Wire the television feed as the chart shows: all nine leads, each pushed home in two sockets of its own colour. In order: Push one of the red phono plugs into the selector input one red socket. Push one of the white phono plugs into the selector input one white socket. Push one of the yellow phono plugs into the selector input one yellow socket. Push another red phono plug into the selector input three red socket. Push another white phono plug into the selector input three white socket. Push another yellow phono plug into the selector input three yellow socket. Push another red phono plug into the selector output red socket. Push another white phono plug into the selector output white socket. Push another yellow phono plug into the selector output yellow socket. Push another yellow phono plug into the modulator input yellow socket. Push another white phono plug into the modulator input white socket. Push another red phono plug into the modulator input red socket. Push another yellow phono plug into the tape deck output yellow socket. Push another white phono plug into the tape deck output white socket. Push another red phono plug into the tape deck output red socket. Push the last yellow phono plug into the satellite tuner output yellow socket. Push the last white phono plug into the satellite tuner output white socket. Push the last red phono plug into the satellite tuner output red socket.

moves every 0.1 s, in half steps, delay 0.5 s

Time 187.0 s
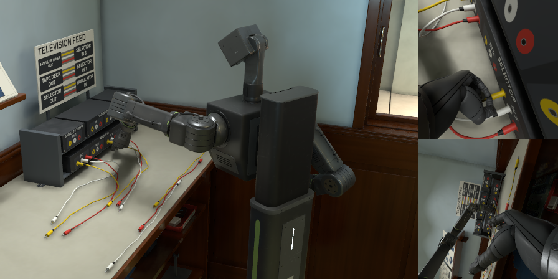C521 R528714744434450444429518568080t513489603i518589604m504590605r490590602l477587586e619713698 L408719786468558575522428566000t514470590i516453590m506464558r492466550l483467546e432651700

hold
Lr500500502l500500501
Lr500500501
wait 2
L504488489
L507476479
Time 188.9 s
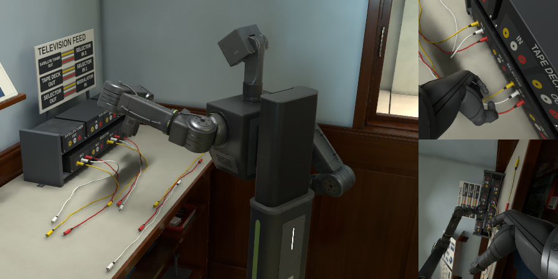C521 R528714744434450444429518568080t513489603i518589604m504590605r490590602l477587586e619713697 L423698776484558580536428559010t515476591i514444591m506464562r492466555l482467550e426638686

L525472500500510500500
hold
hold
hold
L501498498
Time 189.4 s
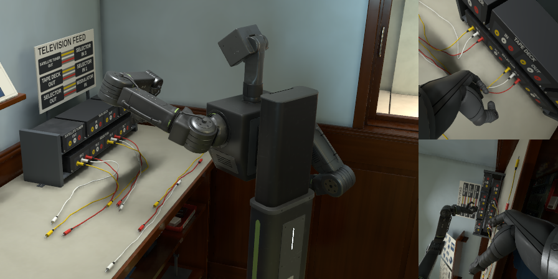C521 R528714744434450444429518568080t513489603i518589604m504590605r490590602l477587586e619713697 L436683775500558581547428551010t515476591i514444591m506464562r492466555l482467550e428630682

hold
B498500497
B492499486
B484498472
B476497458
B469497446
B463497436
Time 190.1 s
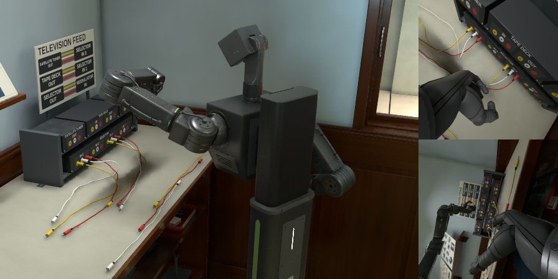C521 R528714744434450444429518568080t513489603i518589604m504590605r490590602l477587586e619713697 L438681776503558581548428550010t515476591i514444591m506464562r492466555l482467550e428629682

B460497429
B458497426
B458497427
B460497431
B465498438
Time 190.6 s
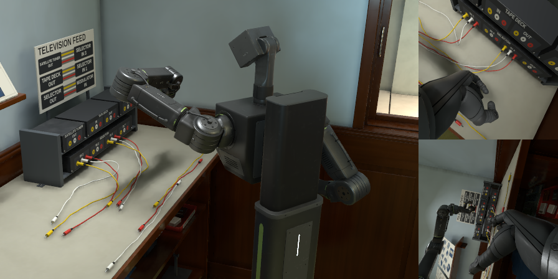C521 R546714738427450454439518577080t513489603i518589604m504590605r490590602l477587586e628713682 L462681782515558580555428542010t515476591i514444591m506464562r492466555l482467550e437628689

B471498448
B477498460
B485498474
hold
hold
